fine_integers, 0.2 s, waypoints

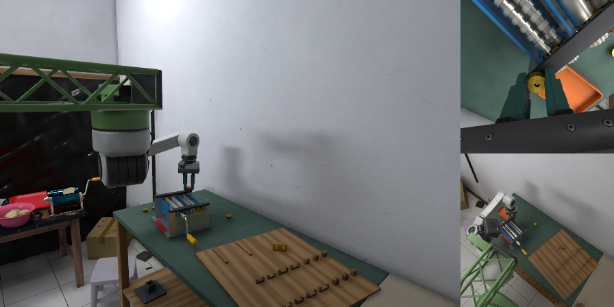R 780 286 134, 0 0 -100, -69 73 0, 23. Base. Camera -2 -701 569, 72 67 -21, 69 -73 4
78015,28640,13373,-11630,29154,-24,2322,0,0,0

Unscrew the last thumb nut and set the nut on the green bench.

78035,28632,13414,-18002,25712,-14,17,6,-4,1
